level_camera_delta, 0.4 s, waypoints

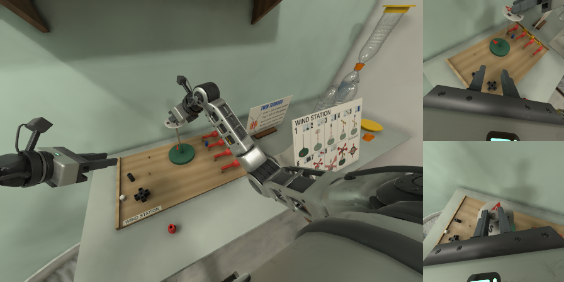R -147 313 473, -64 65 42, 56 0 83, 20. L -299 313 259, 34 64 69, 90 0 -44, 35. Base. Head -26 43. Camera 548, 0 68 73, 100 0 0

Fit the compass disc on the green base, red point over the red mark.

R500578500500500500480 L500500500 B500500500
